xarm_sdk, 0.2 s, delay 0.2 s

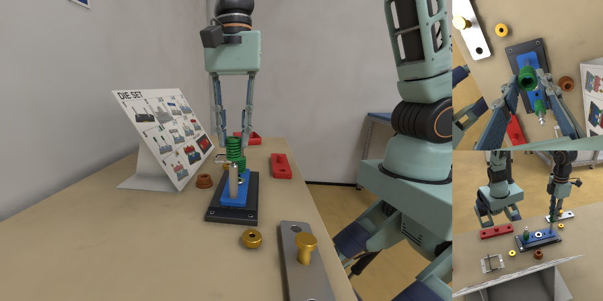R 522 69 174, 0 0 -100, 97 -24 0, 31. Base. Camera 565 467 272, -7 -95 -30, -100 7 -1
arm.set_servo_cartesian([521.8, 68.9, 174.4, 180.0, 0.2, 76.2])
arm.set_gripper_position(191)
base.move(0.0, 0.0, 0.0)

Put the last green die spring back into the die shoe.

arm.set_servo_cartesian([521.3, 68.6, 119.3, 179.9, 0.2, 76.2])
arm.set_gripper_position(0)
base.move(0.1, 0.0, 0.0)
